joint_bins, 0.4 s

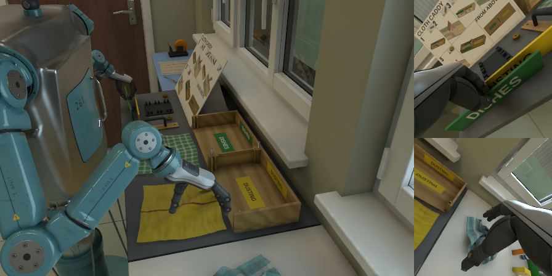R joints 15 30 -14 133 18 -96 30, 425 -239 189, 0 0 -100, 100 0 0, 96, tips 15 -12 123, 21 106 124, 4 106 125. L joints -40 28 67 74 90 -58 -64, 85 682 57, 7 2 -100, -96 -27 -7, 6, tips 15 -36 124, 21 -57 125, 4 -57 125. Torso joints 331. Base. Camera 447 -845 735, 0 86 -51, 100 -2 -2

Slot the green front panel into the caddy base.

128 128 128 128 128 128 128 255 128 128 128 128 128 128 128 128 128 128 128 127 129 127 128 129 0 129 120 126 128 132 126 128 131 127 128 128 128 128
